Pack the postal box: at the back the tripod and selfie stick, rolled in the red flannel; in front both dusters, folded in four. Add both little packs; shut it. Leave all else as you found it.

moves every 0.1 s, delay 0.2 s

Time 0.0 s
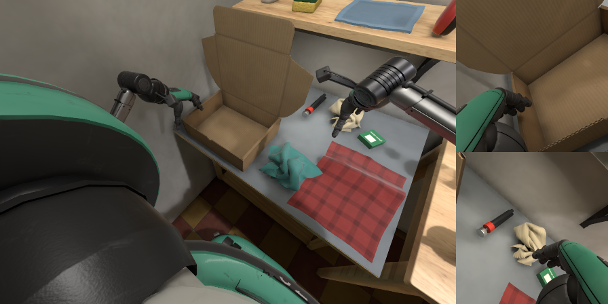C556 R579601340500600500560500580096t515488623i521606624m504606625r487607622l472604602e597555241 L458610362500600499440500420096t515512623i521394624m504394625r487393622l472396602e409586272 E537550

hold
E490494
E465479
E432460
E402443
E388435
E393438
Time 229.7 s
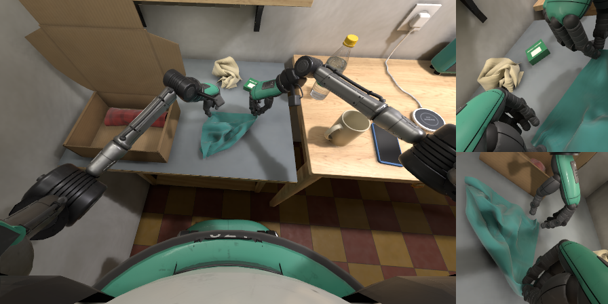C563 R529625354500600500404500526000t516542622i520555626m505540622r487547621l472549609e595567279 L488627357501600500456501410026t515473624i521434625m504431625r487432622l472430610e424586269 E500555

L499501501t500502500i500499500m500501500
hold
hold
hold
L500502499
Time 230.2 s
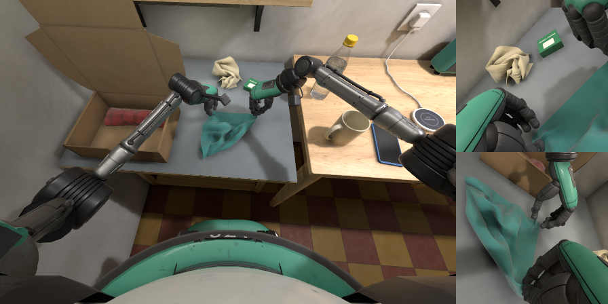C563 R529625354500600500404500526000t516542622i520555626m505540622r487547621l472549609e595567279 L488629358501600501468501405020t516470624i521435625m504433625r487433622l472431610e427588268 E500555

L500504500
L500505500500500501500
L500504500
L499504500
L499504499
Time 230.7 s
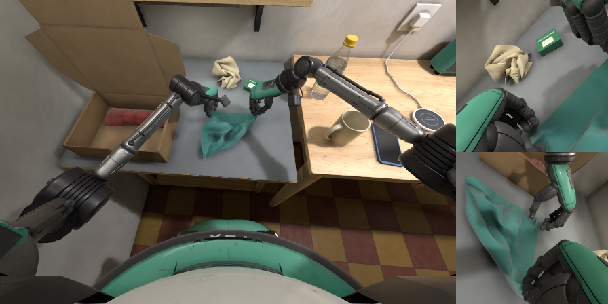C563 R529625354500600500404500526000t516542622i520555626m505540622r487547621l472549609e595567279 L487630358500600501468501405024t515472624i521434625m504433625r487433622l472431610e427588268 E500555

L500504499
L500504500
L500504500
L499504500500499500500
L500500500500500500500r500502500l500502500
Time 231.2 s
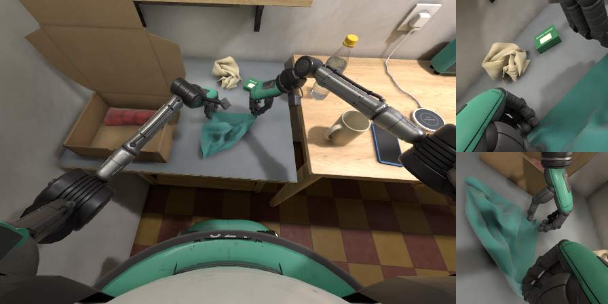C563 R529625354500600500404500526000t516542622i520555626m505540622r487547621l472549609e595567279 L487632358500600501468501405024t515472624i521434625m504433625r487433622l472431610e427588268 E500555

Lt500496500i500502500m500501500r500505500l500506500
L500500500t501492498i500504499m500502499r500505500
Lt501490498i500505499
Li500504499m500503500r500503500l500502500
Lm500502500
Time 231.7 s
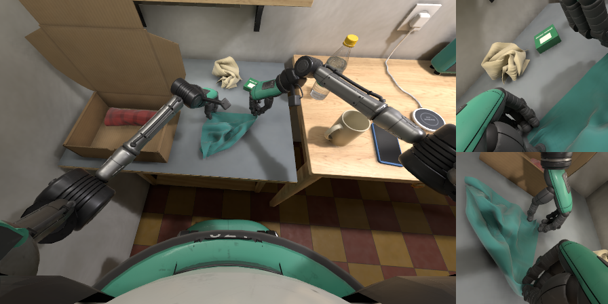C563 R529625354500600500404500526000t516542622i520555626m505540622r487547621l472549609e595567279 L487632358500600501468501405021t515471624i521435625m504434625r487437622l472435610e427588268 E500555

Lt499506502i500498501m500499501l500503500
Lt499503502i500501501m500504500r500505500l500506500
Lt499502502m500504501r500505500l500506500
Lt499498501i500503501r500505500l500506500
L499501499t499496500i500504500m500504500r500506500l500506499
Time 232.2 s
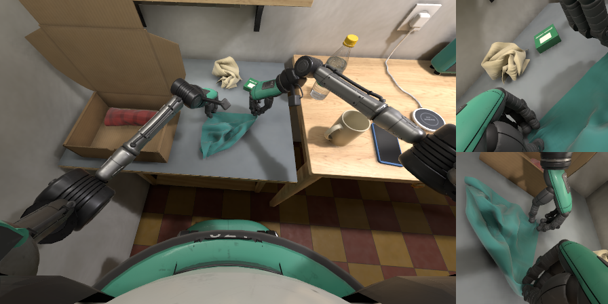C563 R529625354500600500404500526000t516542622i520555626m505540622r487547621l472549609e595567279 L487633358500600501468501405015t516467624i521438625m504436625r487440622l472439610e427588268 E500555

Lt500495500i500505500m500505500r500505500l500506499
Lt500495500i500507500m500505500r500506500l500506500
L500501500t500495500m500505500r500505500
Lt500493500i500507500m500505500
Lt500493500i500509498m500505500
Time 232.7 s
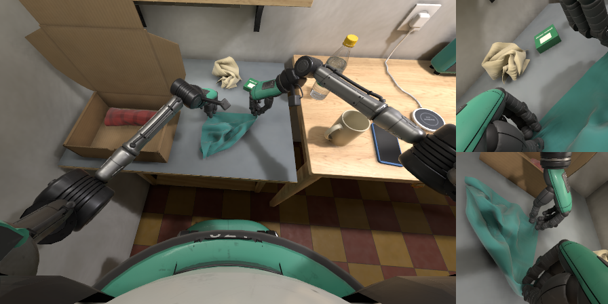C563 R529625354500600500404500526000t516542622i520555626m505540622r487547621l472549609e595567279 L487632358500600501468501405005t515464625i521443626m504444626r487449622l472449609e427588268 E500555

Lt499492499i500509498m500505500
Lt500492498i499506498m500501499
L499501500t501483494i498511496m500504498
Lt502472488i498516493m501507496
Lt503467484i498518492m501508496
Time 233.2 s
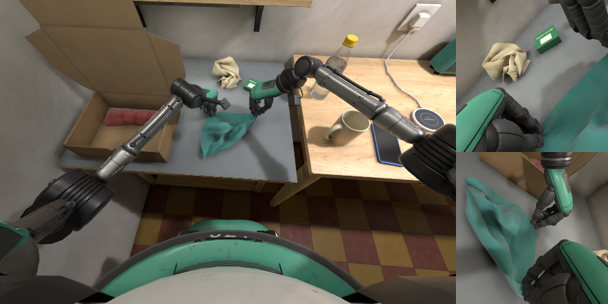C563 R529625354500600500404500526000t516542622i520555626m505540622r487547621l472549609e595567279 L487632359500600501468501405000t516460626i522448626m504450626r487453622l472451610e427588268 E500555

Lm501508496
Lt505468485i495513494
hold
L500500500t506469486
L501500500500499500500
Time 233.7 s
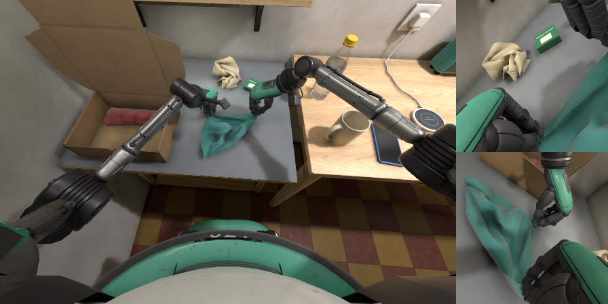C563 R529625354500600500404500526000t516542622i520555626m505540622r487547621l472549609e595567279 L487632358500600501468501405000t513458625i522452625m505450625r487453622l472451610e427588268 E500555

hold
L501501499500500500500
hold
L500500500
hold
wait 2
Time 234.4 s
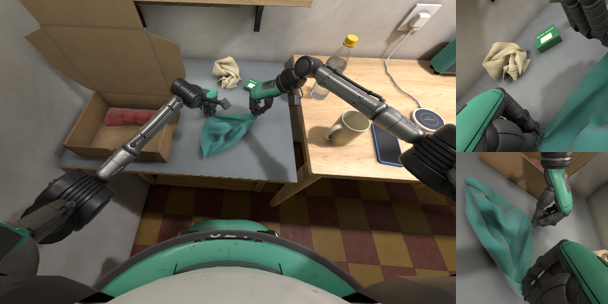C563 R529625354500600500404500526000t516542622i520555626m505540622r487547621l472549609e595567279 L487632358500600501469501405000t513457625i523452625m505450625r487453622l472451610e427588268 E500555

hold
L500497499
L501495499
L501494499
L501493499
L500492498
L500492498
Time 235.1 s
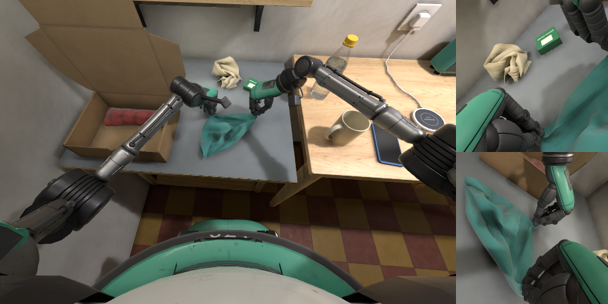C563 R529625354500600500404500526000t516542622i520555626m505540622r487547621l472549609e595567279 L487630358500600501469501405000t513457625i523452625m505449626r487453622l472451610e427588268 E500555

L500493499
L500494499
L500496499
hold
hold
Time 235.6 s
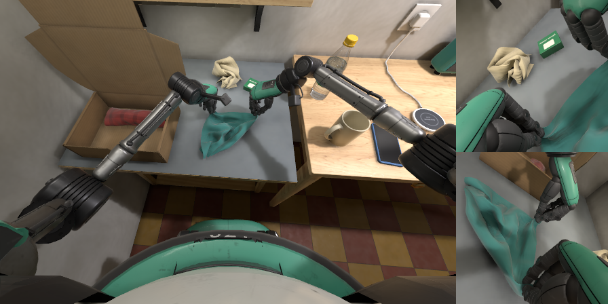C563 R529625354500600500404500526000t516542622i520555626m505540622r487547621l472549609e595567279 L487627357500600501469501405000t513457625i523452625m505449626r487453622l472451610e426588268 E500555

hold
R501493496500501500500 L501492496500501500500
R503486492500502500500 L501485492
R504483490500502500500 L501482491500501500500
R503484490500502500500 L501483490
R503484491500502500500 L501483490499501500500
